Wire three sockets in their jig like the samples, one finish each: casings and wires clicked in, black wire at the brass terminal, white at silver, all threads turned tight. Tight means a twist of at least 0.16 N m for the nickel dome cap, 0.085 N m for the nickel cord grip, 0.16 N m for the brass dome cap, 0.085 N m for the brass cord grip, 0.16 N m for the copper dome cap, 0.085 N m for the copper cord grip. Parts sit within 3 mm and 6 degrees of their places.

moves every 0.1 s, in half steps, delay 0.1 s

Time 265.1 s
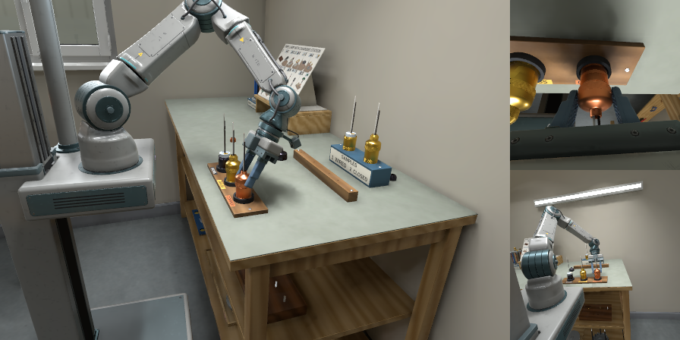C523 R496593445454587481537500407046e470489501

R497512505500626500500e545524449
R499512506500628500500e533512447
R499512506500628500500e521502452
R501510507502628501500e511496463
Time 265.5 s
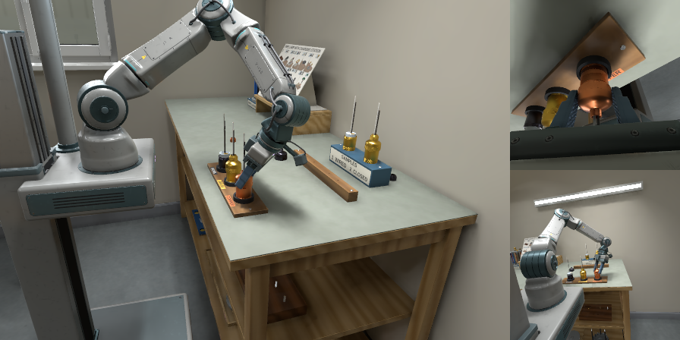C523 R496593446457587524452500412046e478493491

R501510507502626501500e501490473
R503510506502620501500e493484483
R503510506502600501500e489482492
R502506505502530501500e496494498
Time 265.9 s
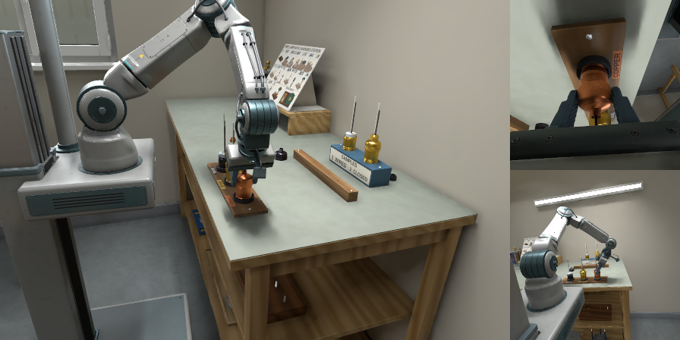C523 R497593446491587549402501480046e478490485

R497502505500452500510
R495500504500400500507e512518511
R495498502500380500500
R496498498500374500500e501516532
